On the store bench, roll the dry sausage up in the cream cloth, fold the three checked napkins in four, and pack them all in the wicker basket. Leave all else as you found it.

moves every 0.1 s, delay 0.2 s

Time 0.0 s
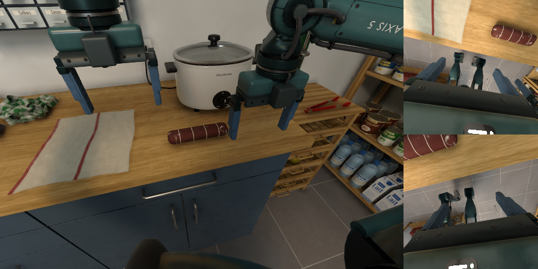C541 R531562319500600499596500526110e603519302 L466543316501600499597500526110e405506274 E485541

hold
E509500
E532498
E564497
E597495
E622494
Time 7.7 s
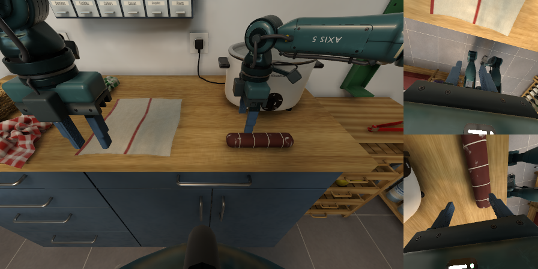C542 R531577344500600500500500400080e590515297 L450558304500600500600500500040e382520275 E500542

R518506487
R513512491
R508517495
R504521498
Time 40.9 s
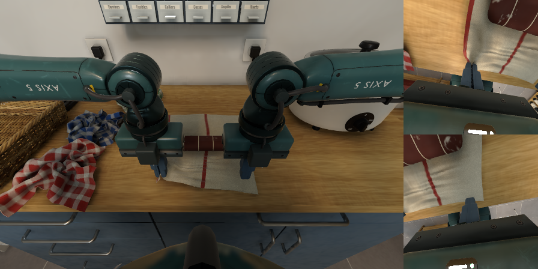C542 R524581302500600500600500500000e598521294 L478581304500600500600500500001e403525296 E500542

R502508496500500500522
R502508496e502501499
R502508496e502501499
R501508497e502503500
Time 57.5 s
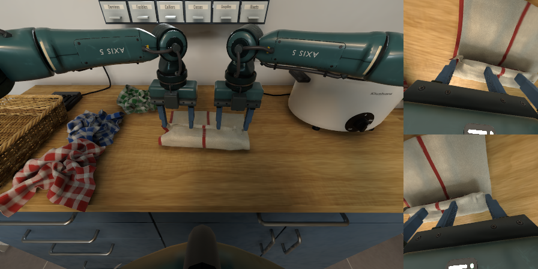C542 R522580341500600500600500493065e585523301 L484579344500600500600500493065e420522303 E500542

R500507507 L500507507
R500508505 L500508504
R499509503 L500509503
R499509501 L500508502
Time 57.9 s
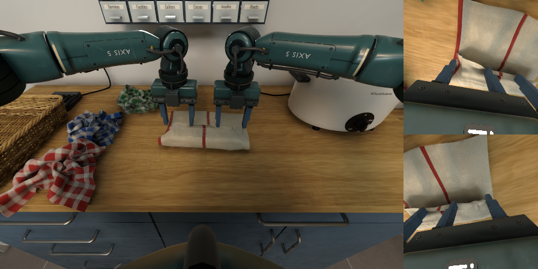C542 R522582346500600500600500493065e583524303 L484582348500600500600500493065e422523304 E500542

R500507502 L500507502
R501504504 L500505504
R500502507 L500502506
R500499509 L500498509
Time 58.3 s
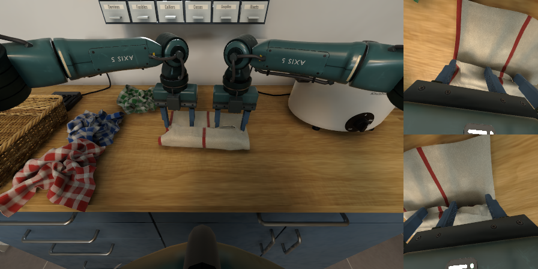C542 R522586347500600500600500493065e583526303 L484585350500600500600500493065e423525305 E500542

R500496511 L500496512
R500493514 L500493515
R500491517 L500491517
R500489519 L500488519
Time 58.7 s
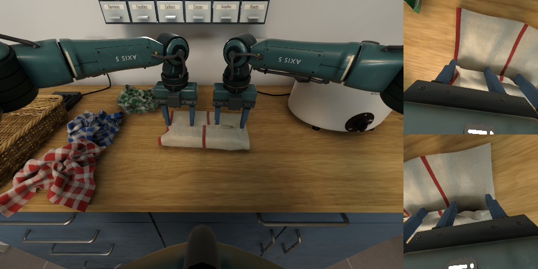C542 R522585351500600500600500493065e579527304 L484585354500600500600500493065e426526306 E500542

R500489517 L500488518
R500492511 L500492511
R500497504
hold
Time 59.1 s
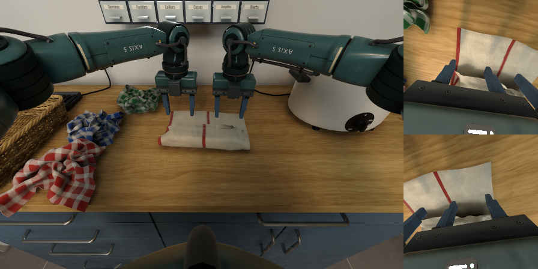C542 R522581359500600500600500493065e574526305 L484580362500600500600500493065e432525307 E500542

hold
R506504507501500500489 L497504510502500500488
R512507515502499500478 L494507519503500500478
R515509518503499500500 L494509521503499500500
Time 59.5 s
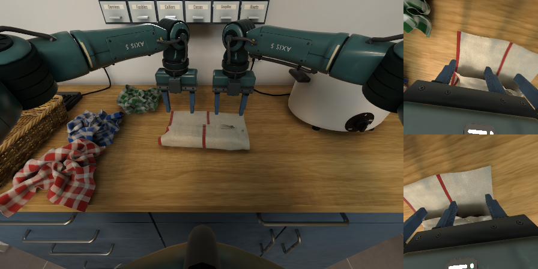C542 R522580359500600501600500493065e574526306 L484580362500600500600500493064e432525307 E500542

R514508518503499500475 L494508520503499500482
R514508518503500500500 L493507521503499500500
R513508517503500499500 L494508520503500500500
R508508510 L497509512502500500500
